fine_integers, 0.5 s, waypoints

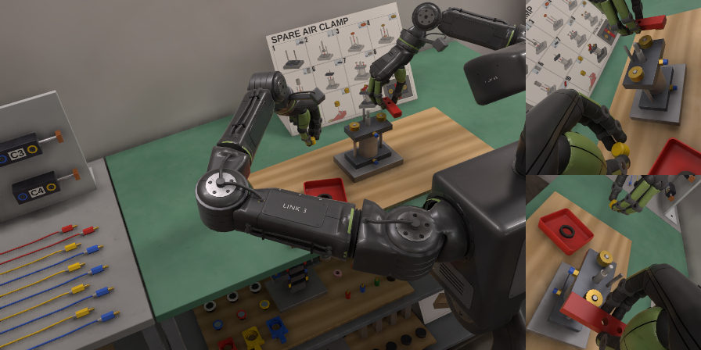R 546 -68 171, -3 0 -100, 14 99 0, 17, tips 15 31 124, 24 63 126, 7 63 125, -10 42 56, -22 42 51. L 503 172 174, -9 -8 -99, -64 77 0, 11, tips 16 -33 124, 24 -59 125, 7 -58 126, -10 -42 56, -22 -42 51. Base. Camera -442 588 910, 75 -22 -63, -38 -92 -12
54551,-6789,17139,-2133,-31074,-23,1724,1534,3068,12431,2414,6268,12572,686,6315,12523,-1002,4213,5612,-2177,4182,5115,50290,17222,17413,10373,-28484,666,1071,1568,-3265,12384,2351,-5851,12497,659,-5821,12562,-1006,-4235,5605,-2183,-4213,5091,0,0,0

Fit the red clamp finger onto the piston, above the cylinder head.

53255,341,20790,26,-31492,63,221,1704,4481,12022,2288,5488,12351,635,5632,12259,-1049,4166,5663,-2113,4095,5180,48358,17308,22340,11719,-27431,891,0,1556,-4172,12176,2345,-5512,12349,586,-5213,12360,-1018,-4256,5579,-2117,-4127,5155,5,-3,0
